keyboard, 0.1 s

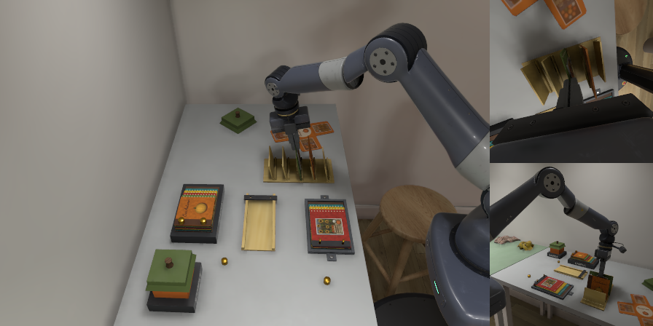R 118 761 939, 21 98 -1, 98 -21 -6, 1. Base. Camera 869, -3 66 75, 100 5 0

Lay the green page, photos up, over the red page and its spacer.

> a1 r5 s6 x1
